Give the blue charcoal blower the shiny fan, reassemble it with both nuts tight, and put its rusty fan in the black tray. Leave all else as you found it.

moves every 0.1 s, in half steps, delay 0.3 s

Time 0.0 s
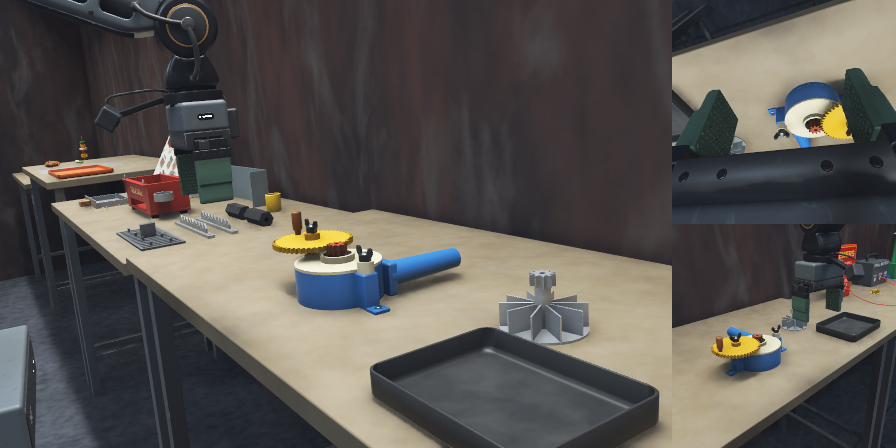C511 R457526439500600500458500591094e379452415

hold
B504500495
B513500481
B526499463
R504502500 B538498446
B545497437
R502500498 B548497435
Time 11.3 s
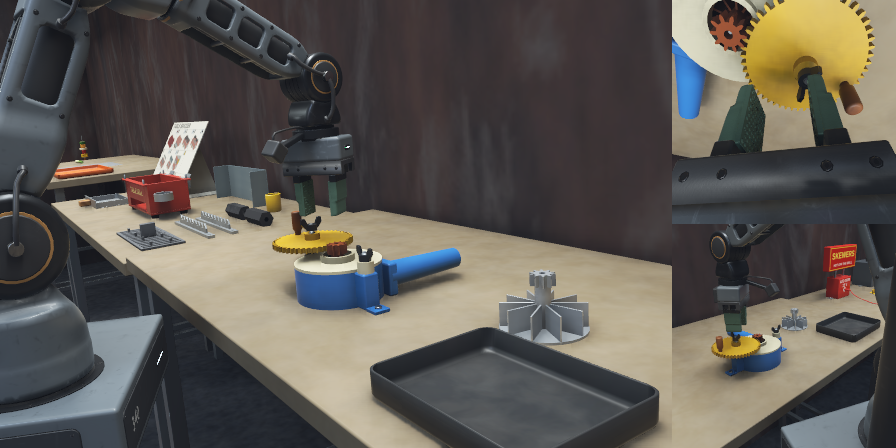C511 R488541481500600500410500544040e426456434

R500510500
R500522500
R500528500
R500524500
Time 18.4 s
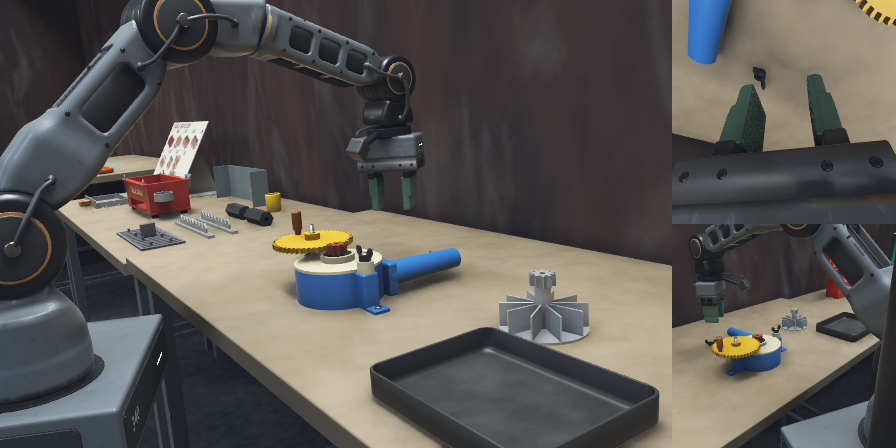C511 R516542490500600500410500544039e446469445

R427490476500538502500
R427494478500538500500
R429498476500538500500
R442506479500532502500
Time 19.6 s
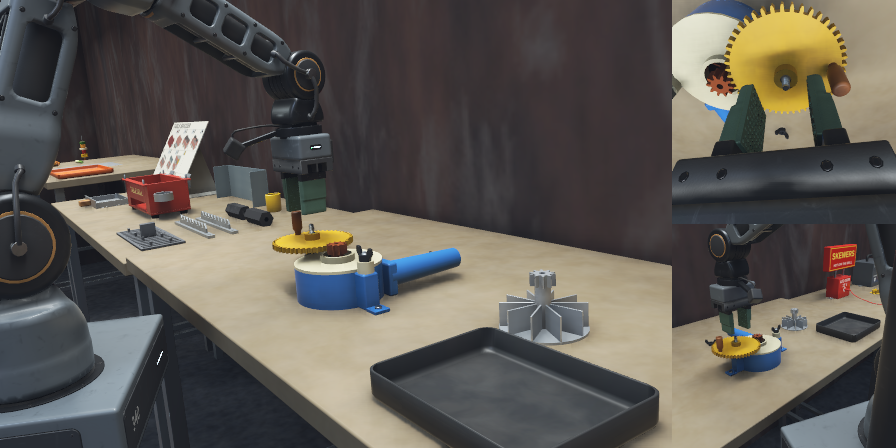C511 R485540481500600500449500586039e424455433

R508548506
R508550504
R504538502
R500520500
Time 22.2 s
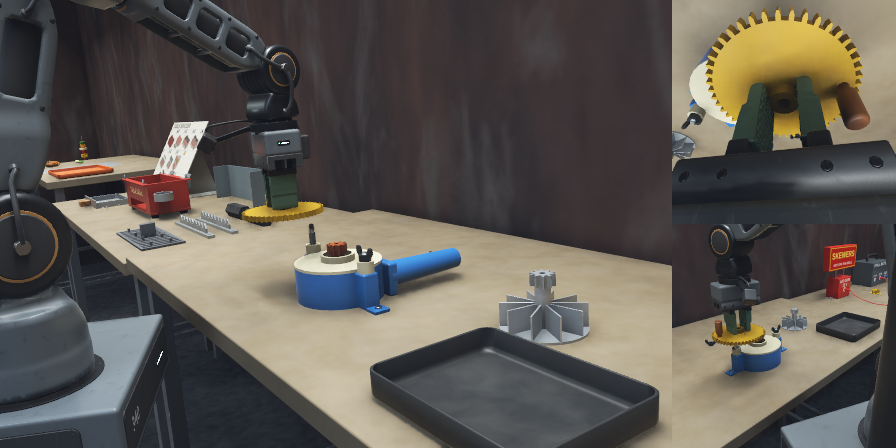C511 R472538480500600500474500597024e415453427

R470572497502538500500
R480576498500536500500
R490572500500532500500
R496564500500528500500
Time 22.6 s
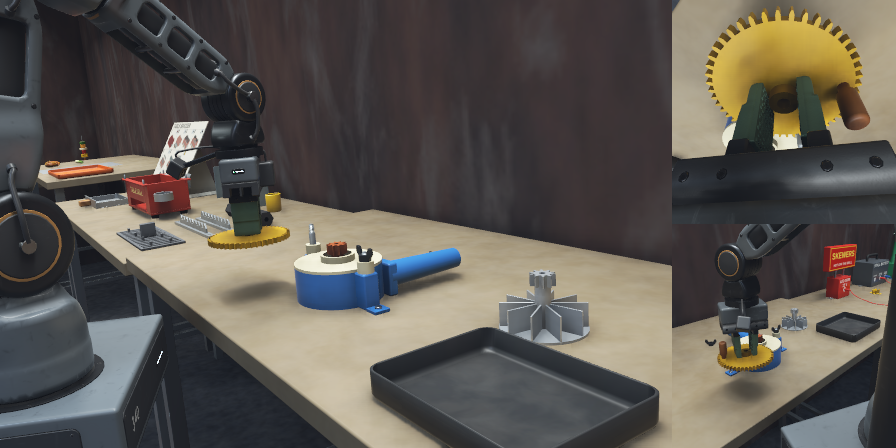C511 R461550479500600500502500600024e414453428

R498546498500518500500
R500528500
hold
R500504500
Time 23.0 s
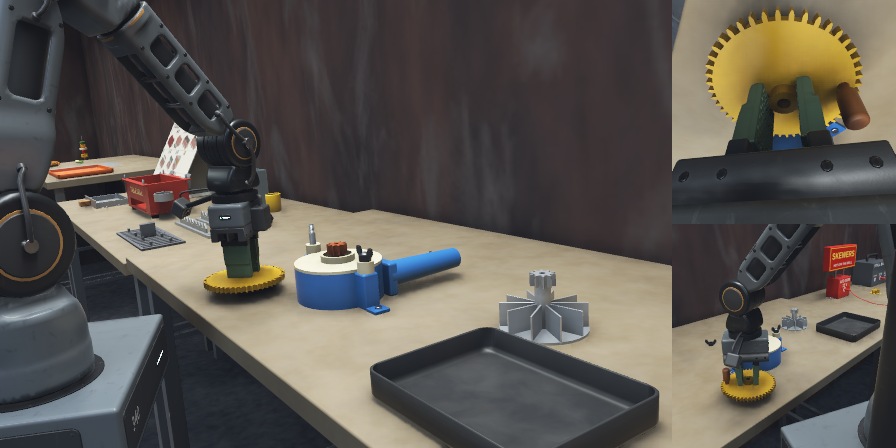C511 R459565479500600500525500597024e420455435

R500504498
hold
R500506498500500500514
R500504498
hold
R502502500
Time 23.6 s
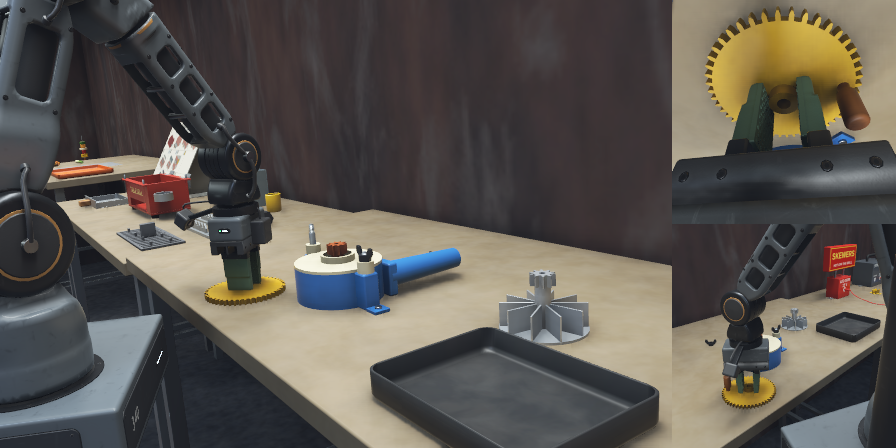C511 R459567479500600500526500597024e420455435

hold
hold
R498494500
R498470500
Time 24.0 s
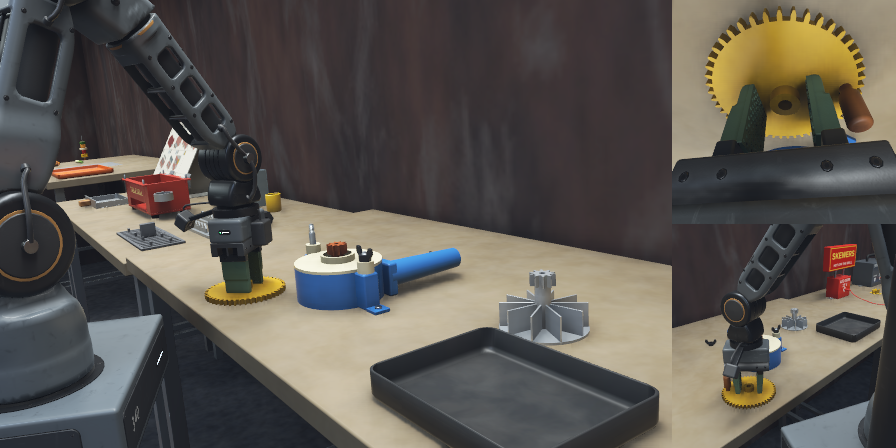C511 R459567479500600500526500597038e421455436

R502442498
R512428492500506500500
R526428485500514500500
R549438471500520500500
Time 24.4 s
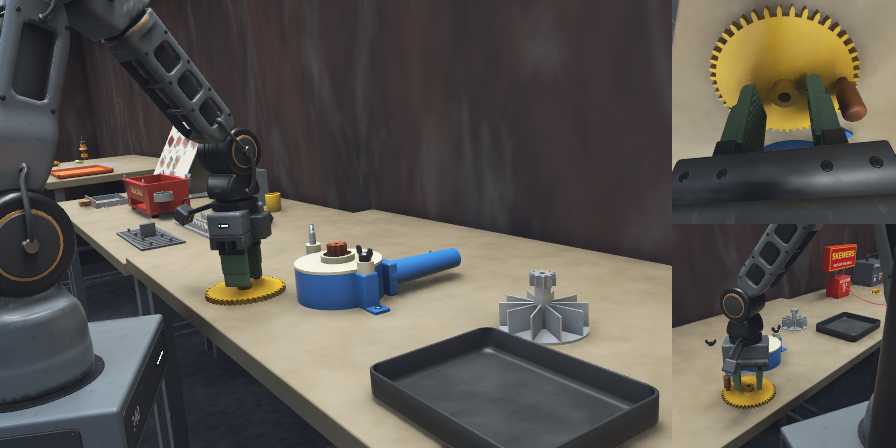C511 R459561479500600500526500597038e418454432

R571452458500524500500
R583468450500526500500
R587478446500526500500
R591484444498524500500
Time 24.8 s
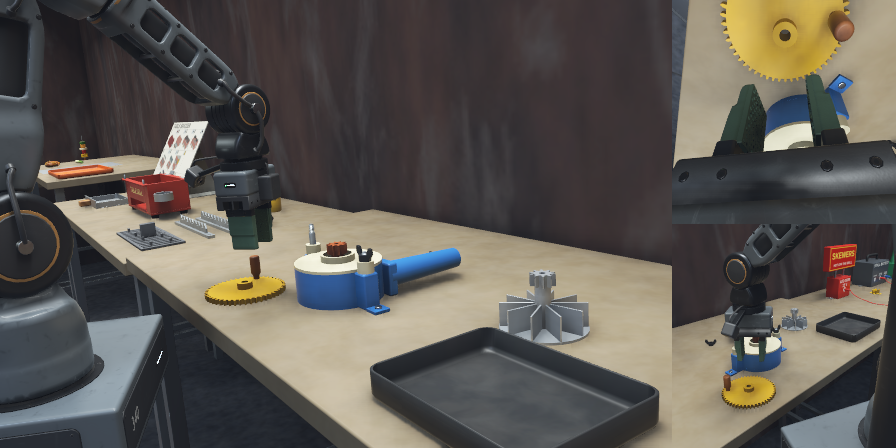C511 R469548473500600500539500592038e415452426

R593490444498524500500
R591496446500526500500
R587498446500526498500
R573500456498520498500
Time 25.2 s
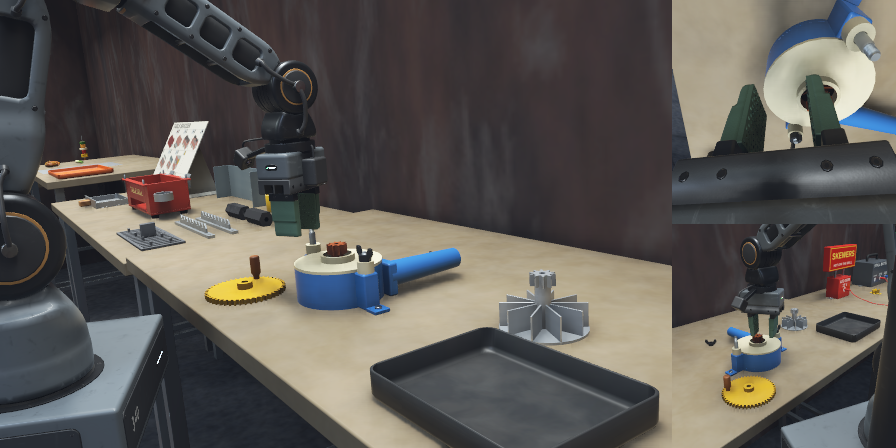C511 R488544461500600500555500584038e422454426

R553500469498514500500
R530502483500508500500
hold
hold
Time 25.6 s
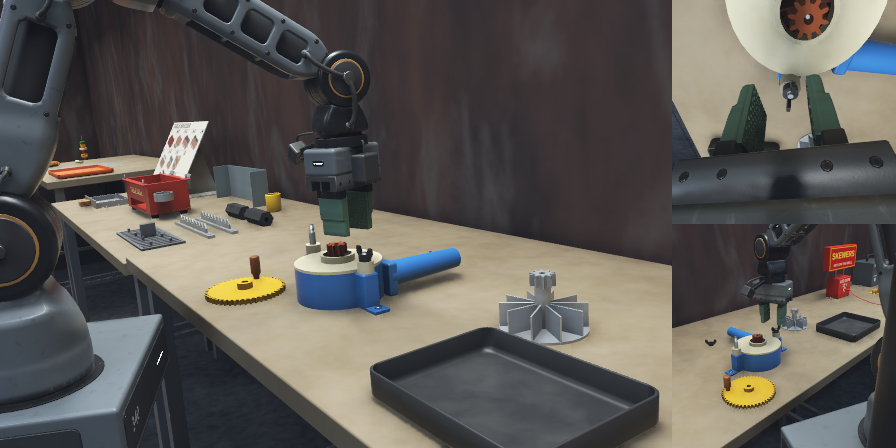C511 R503543452499600500567500574038e431456427

R500500500
R500504498
R504522496
R506542496
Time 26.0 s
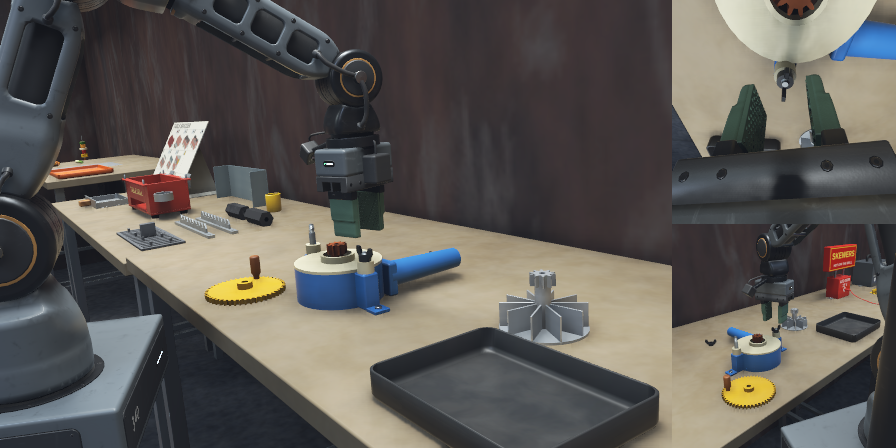C511 R504544451500600500568500573038e432457426

R506544496
R502534498
R500518498
hold
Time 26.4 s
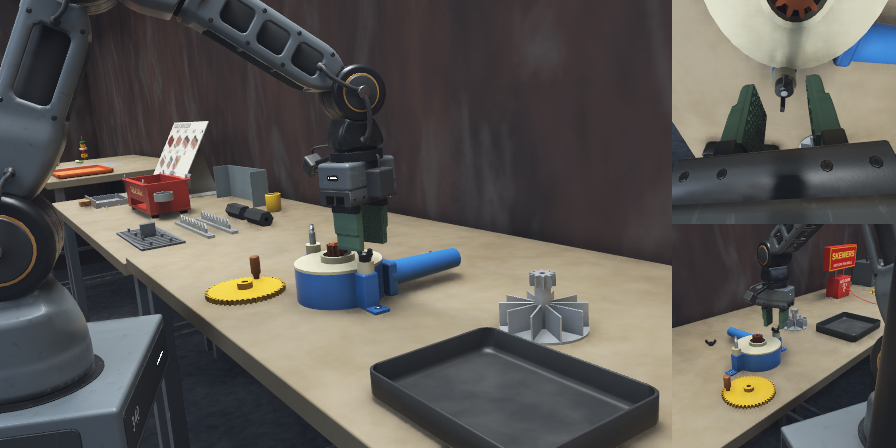C511 R505550450500600500568500573038e435458427

hold
R500498500500500500462
hold
hold
hold
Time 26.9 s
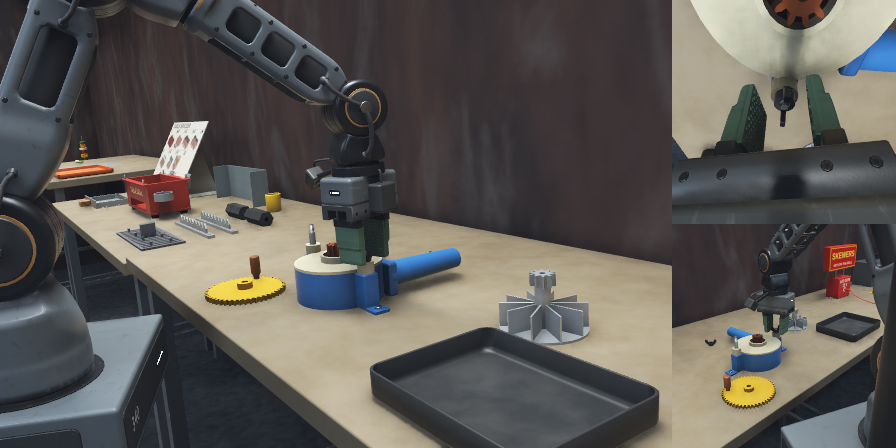C511 R505553450500600500568500573038e436459428

hold
hold
hold
hold
R500500500500492500500
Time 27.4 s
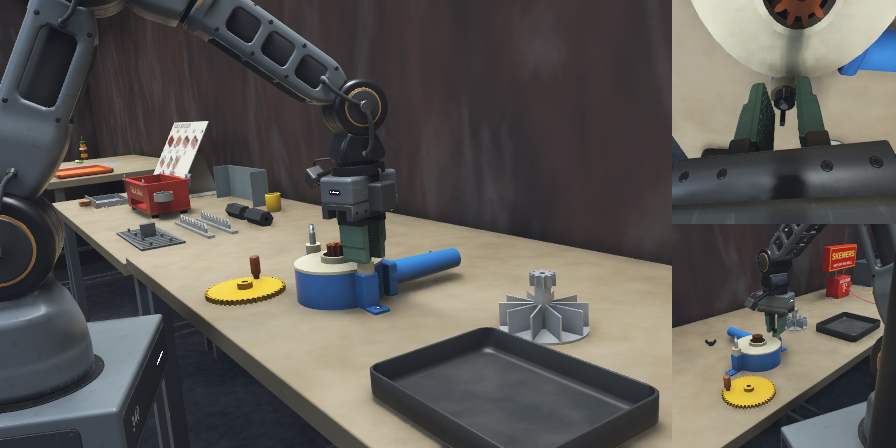C511 R505552450500600500568500573016e436459428

R500500500500454500500
R500500500500412500500
R500500500500390500500
R500500500500394500525
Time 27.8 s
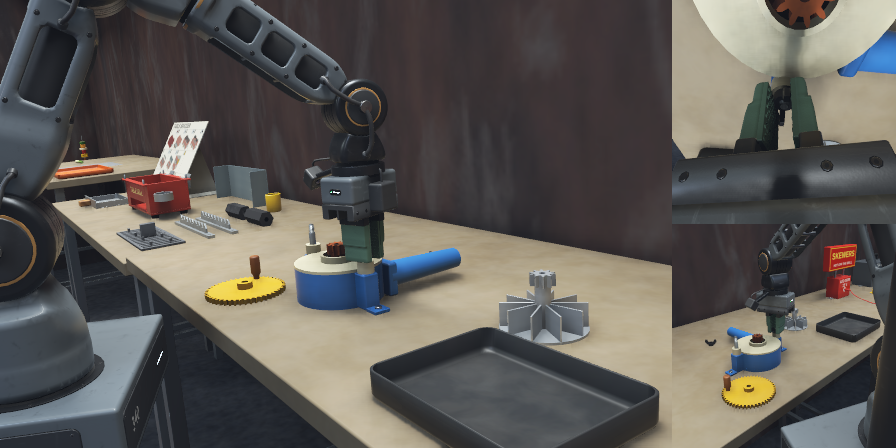C511 R505552450500600500557500582015e436459428

R500500500500432500500
R500500500500474500500
hold
hold
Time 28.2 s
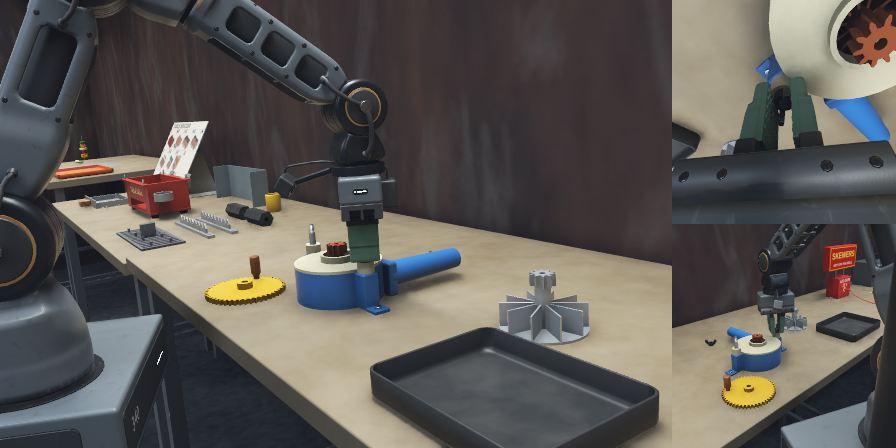C511 R505552450500600500493500600019e436459428

hold
R496500498
R474494485500506500500
R451486471500514500500
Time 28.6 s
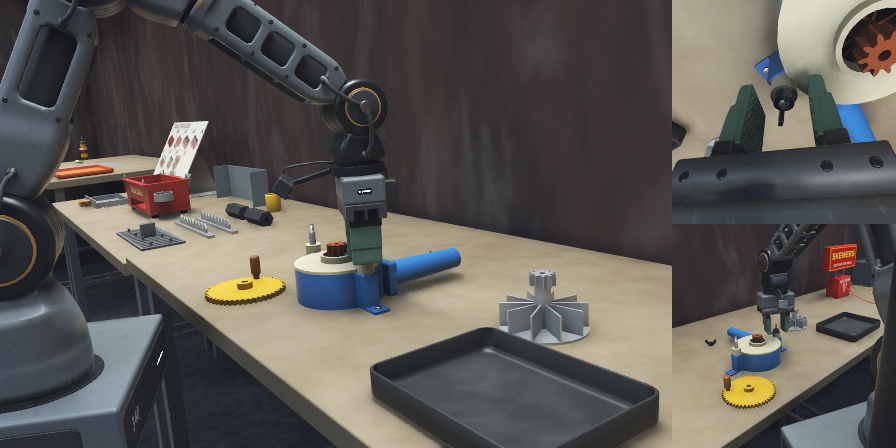C511 R505552450500600500491500600040e436459428

R455488463500518500500
R477496465500518500500
R509500466500516500500
R535500469500516500500
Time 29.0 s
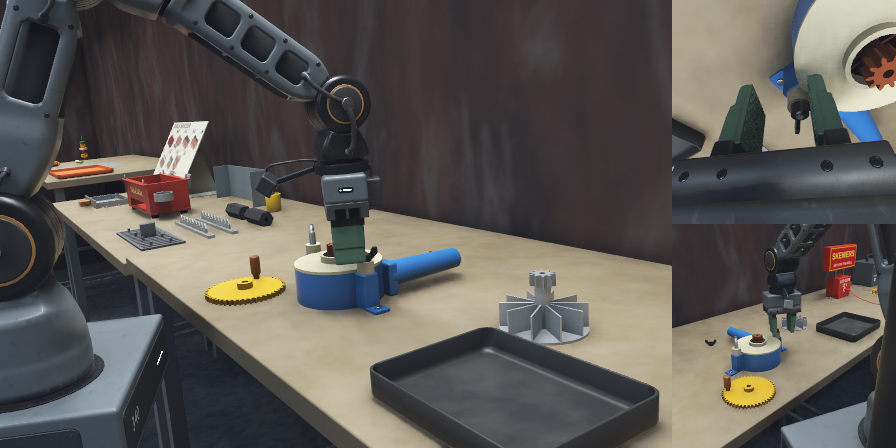C511 R498550445500600500499500600041e429455425

R556500481498516502500
R564500495498516500500
R556500511500518500500
R539500523500518500500
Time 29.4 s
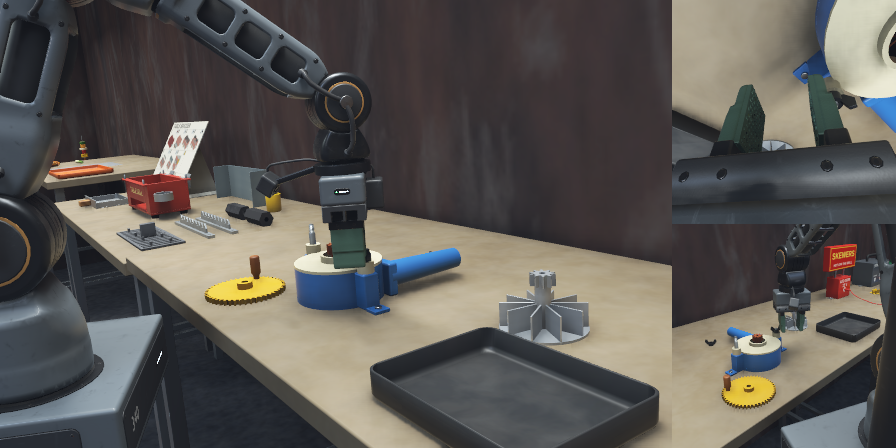C511 R503550439500600500511500599040e432457424

R511500534500516498500
R483498538500516498500
R455498537500516500500
R439498529500516500500
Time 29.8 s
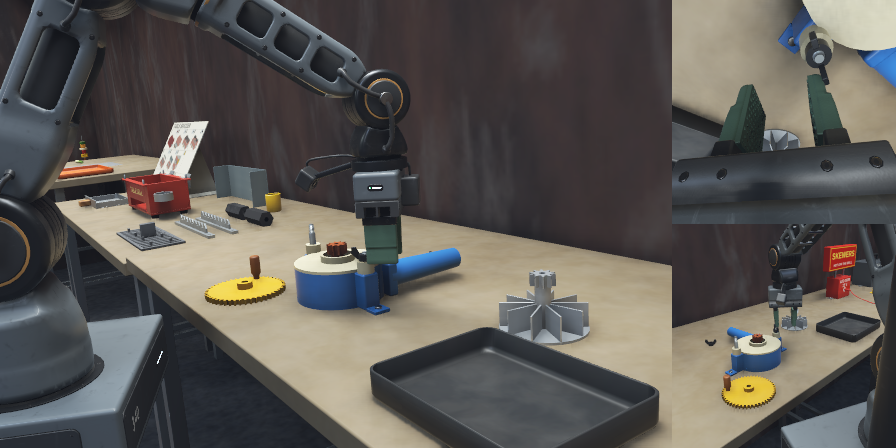C511 R512551443500600500523500597040e439460426

R430500516500516500500
R438500499502516500500
R462500481502516500500
R483500468500516500500
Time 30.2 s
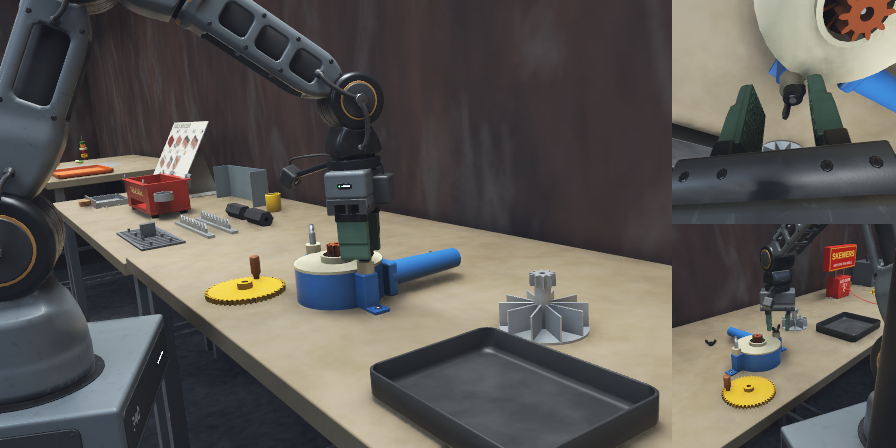C511 R500550449500600500535500594040e431456426

R513500460500516502500
R537500457500518502500
R555500465500518500500
R558498479498516500500
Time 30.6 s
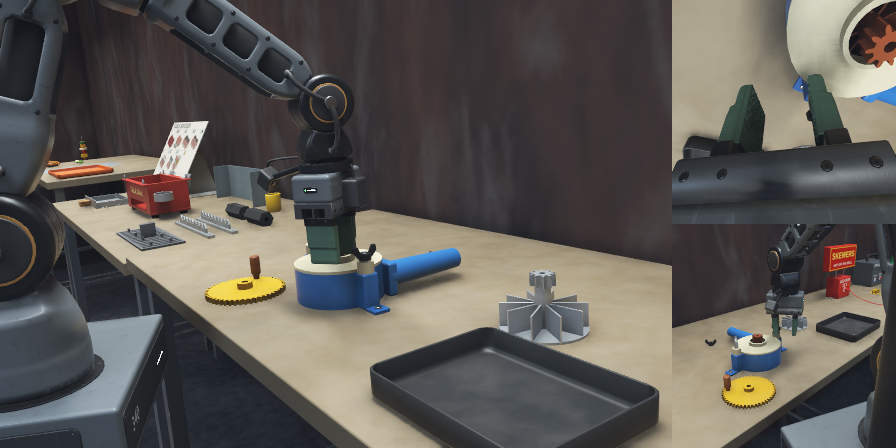C511 R496550444500600500545500589041e427455424

R548498501498516500500
R532500519500516498500
R507500538500516498500
R483500548500516500500
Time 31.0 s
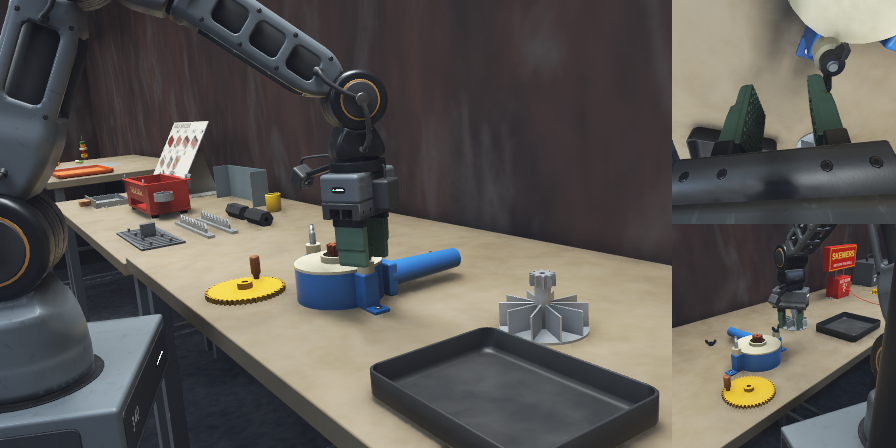C511 R507550439499600500556500583040e435458424

R459500553500516500500
R443500547500516500500
R441498529500516500500
R450498509502516500500
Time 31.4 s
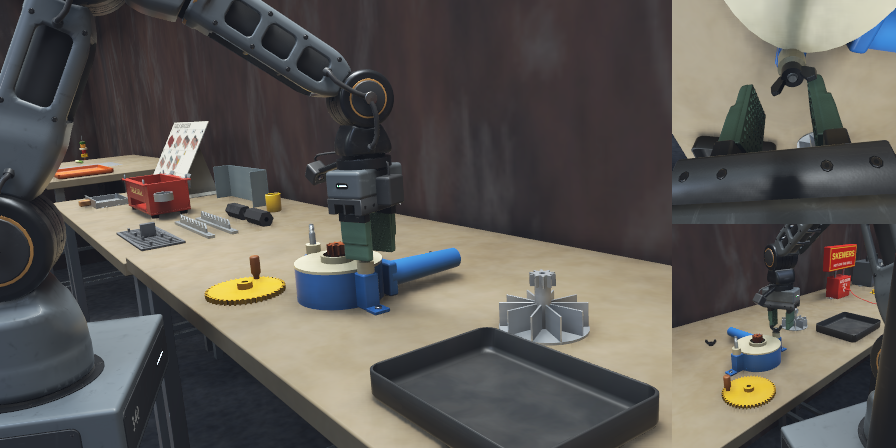C511 R505550448500600500566500575040e434458427

R470500485502516500500
R487500464500518502500
R511500448500518502500
R529500443500516500500
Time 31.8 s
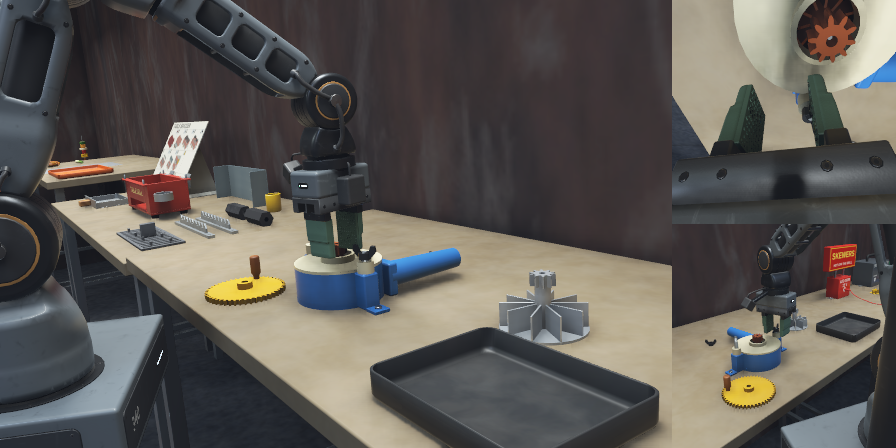C511 R495550451501600500574499567041e427455426

R543500453500516500500
R547500471500516500500
R540500499498516500500
R527498523498518500500
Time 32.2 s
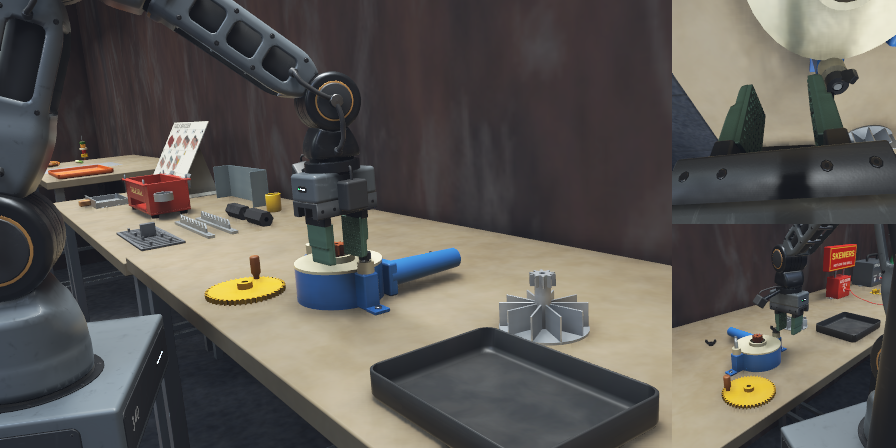C511 R499550440500600501582500557040e429455423

R509498546500518498500
R495500558500518498500
R495508544500524500500
R503514524500530500500
